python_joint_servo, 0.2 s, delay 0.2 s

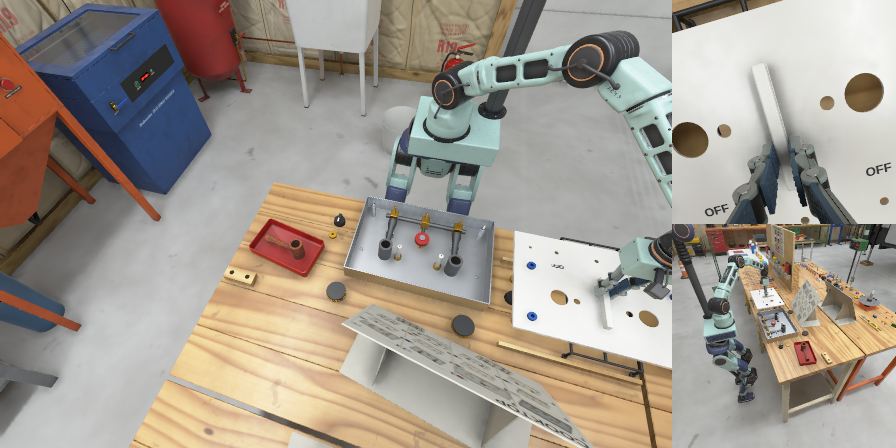R joints -52 50 -13 68 10 64 40, 469 439 940, -1 -1 -100, -1 -100 1, 13. Torso joints 370. Base. Camera 940 -48 1717, -52 -22 -82, -29 95 -6
arm.servo_j([-0.907, 0.879, -0.219, 1.180, 0.183, 1.113, 0.693])
arm.gripper.move(0.013)
torso.move(0.370)
base.move(0.000, 0.000, 0.000)

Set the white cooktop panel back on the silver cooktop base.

arm.servo_j([-0.906, 0.787, -0.240, 1.206, 0.179, 1.178, 0.674])
arm.gripper.move(0.000)
